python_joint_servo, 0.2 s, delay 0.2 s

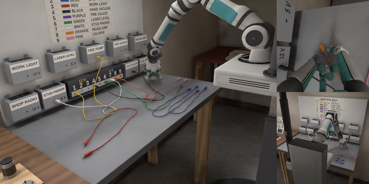R joints 2 51 92 -61 28 -79, 725 -120 45, 35 -42 -84, -54 64 -54, 39, tips 0 28 99, 19 -6 147, 16 22 109, -16 22 108, -19 -6 147. Torso joints 752. Base. Camera -194 1128 526, 60 -71 -36, -77 -63 -5
arm.servo_j([0.029, 0.882, 1.600, -1.059, 0.485, -1.378])
arm.gripper.move(0.039)
arm.move_thumb(0.000, 0.028, 0.099)
arm.move_index(0.019, -0.006, 0.147)
arm.move_middle(0.016, 0.022, 0.109)
arm.move_ring(-0.016, 0.022, 0.108)
arm.move_little(-0.019, -0.006, 0.147)
torso.move(0.752)
base.move(0.000, 0.000, 0.000)

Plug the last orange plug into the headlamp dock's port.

arm.servo_j([0.037, 0.909, 1.577, -1.066, 0.479, -1.377])
arm.move_thumb(0.000, 0.028, 0.100)
